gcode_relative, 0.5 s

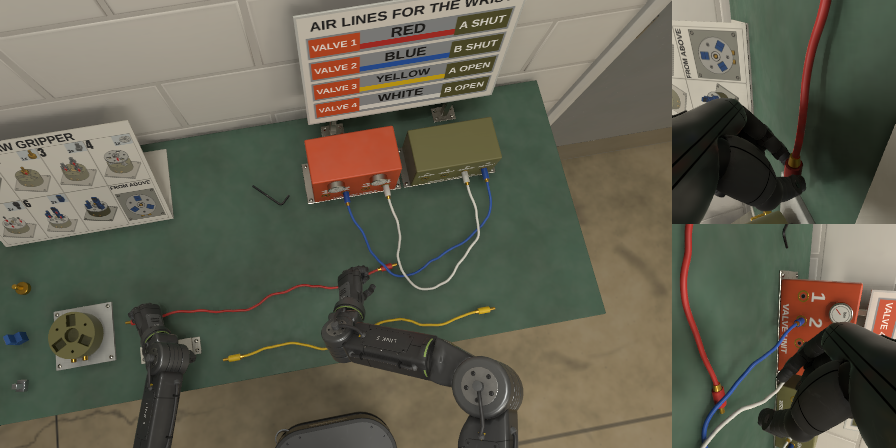R 608 -173 106, 19 -69 -70, 95 32 -5, 16, tips 12 19 104, 13 60 105, 6 36 62, -8 34 55, -18 33 50. L 621 371 27, 7 70 -71, -99 15 6, 4, tips 13 -27 104, 13 -49 105, 5 -38 53, -8 -35 48, -18 -34 43. Base. Camera 475 -77 1263, 23 -4 -97, -19 -98 0

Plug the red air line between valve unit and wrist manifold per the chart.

T1 G91 G1 X0.3 Y0.4 Z-0.1 A0.0 B0.0 C0.0 S16.4
T2 G91 G1 X36.1 Y43.6 Z0.1 A0.0 B0.0 C0.0 S0.0
T2 M100 (thumb) 1.3 -13.9 -6.7
T2 M100 (index) 2.9 11.5 -7.1
T2 M100 (ring) 0.0 -0.9 -1.0
T2 M100 (little) -0.4 -1.2 0.1
